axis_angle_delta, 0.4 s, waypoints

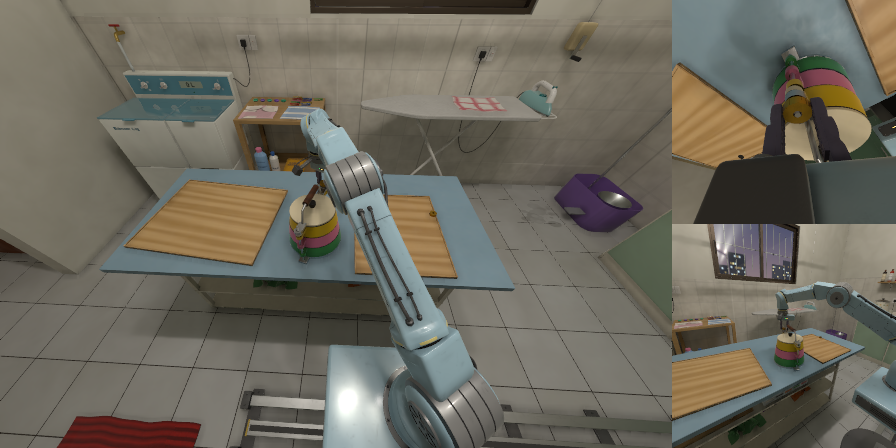R 674 271 185, 0 0 -100, -53 -85 0, 27. Base. Camera 19 188 675, 67 3 -74, 4 -100 0

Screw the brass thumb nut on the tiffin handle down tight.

position: 0.6 -1.0 0.0; rotation: 0.00 0.00 -1.00 50.5; gripper: 1.7
base: 0.0 0.0 0.0
